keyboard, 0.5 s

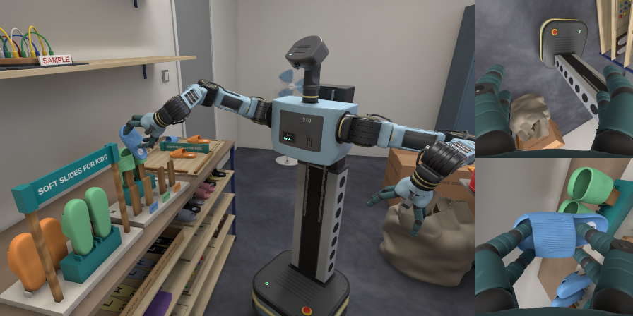R -368 290 966, -79 51 35, 58 80 15, 49, tips 18 -33 130, 19 33 131, -19 33 131, -19 -33 131. L 448 457 696, -17 92 35, -71 -36 61, 112, tips 19 66 131, 19 -66 131, -19 -66 131, -19 66 131. Base. Camera 594, -1 37 93, 100 2 0

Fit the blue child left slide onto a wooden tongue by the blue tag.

R> d1 f45 s50 k9 e2 j16 x4
